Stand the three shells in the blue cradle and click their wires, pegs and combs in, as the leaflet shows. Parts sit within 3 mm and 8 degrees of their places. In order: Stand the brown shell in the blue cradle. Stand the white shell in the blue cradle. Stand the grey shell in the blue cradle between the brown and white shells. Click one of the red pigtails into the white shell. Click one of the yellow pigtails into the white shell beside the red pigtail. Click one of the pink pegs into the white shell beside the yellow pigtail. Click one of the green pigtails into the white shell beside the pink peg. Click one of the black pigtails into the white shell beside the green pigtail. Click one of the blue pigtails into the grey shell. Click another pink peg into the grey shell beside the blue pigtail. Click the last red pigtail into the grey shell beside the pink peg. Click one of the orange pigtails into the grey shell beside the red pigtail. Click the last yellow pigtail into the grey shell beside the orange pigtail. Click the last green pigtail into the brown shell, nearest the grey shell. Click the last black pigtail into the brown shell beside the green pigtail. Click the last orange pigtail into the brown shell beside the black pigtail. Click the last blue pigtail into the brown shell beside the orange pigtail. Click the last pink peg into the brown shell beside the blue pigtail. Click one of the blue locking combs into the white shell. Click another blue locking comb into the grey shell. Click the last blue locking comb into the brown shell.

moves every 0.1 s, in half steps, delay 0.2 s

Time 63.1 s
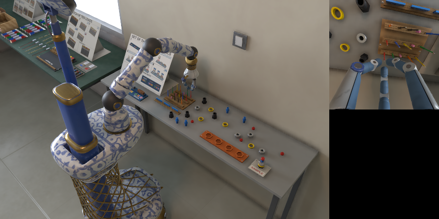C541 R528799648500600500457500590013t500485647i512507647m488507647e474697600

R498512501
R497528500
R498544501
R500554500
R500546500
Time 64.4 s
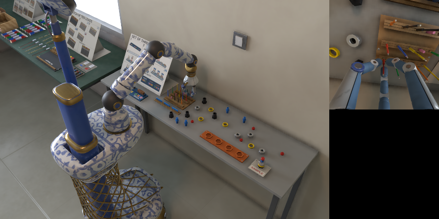C541 R527812648500600500457500591009t500488647i510506647m489506647e478703603

Rt500505500i495497500m505498500
Rt500505500m505497500
Rt500503498i495497497m504498497
Rt500506496i491495494m508495494
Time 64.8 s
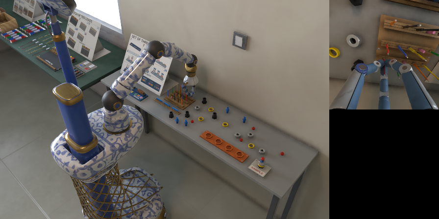C541 R527812648500600500457500591000t500492648i507504648m492504648e478703603

Rt500509494i488493491m512493491
Rt500509495i489494492m511494493
Rt500508495
hold
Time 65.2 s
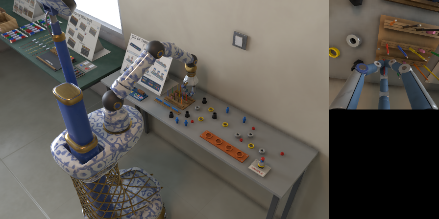C541 R527812648500600500457500591000t500493646i506503646m493504646e478703603

hold
R500482500
R500462500
R499440498
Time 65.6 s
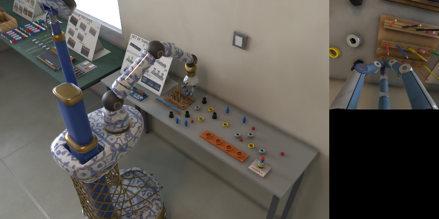C541 R527811649500600500457500591000t500493646i506503646m493504646e477702603

R497422500
R484412505
R465418514500498503500
R435446524498494501500
